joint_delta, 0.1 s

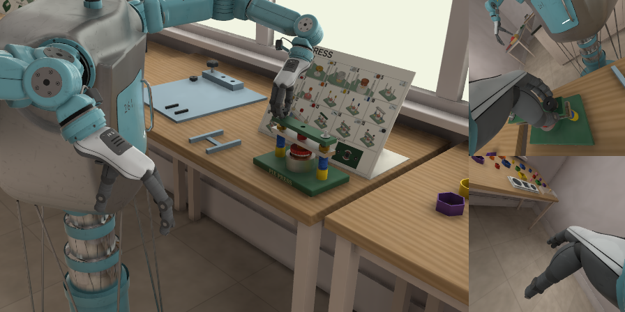R joints 73 135 -62 139 -89 52 -149, 271 -479 258, 0 0 -100, 96 -29 0, 96, tips 15 -12 123, 21 106 124, 4 106 125. L joints 103 49 -105 82 134 -76 -88, 473 233 155, -1 -2 -100, 38 93 -2, 36, tips 14 -20 124, 24 -71 126, 7 -72 125. Torso joints 319. Base. Camera 496 -1176 710, -9 89 -44, 99 11 1

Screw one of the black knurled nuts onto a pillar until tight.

R499500499500498499501500 L539597460646437705775501t500499500i499499500m500499500 B500500500
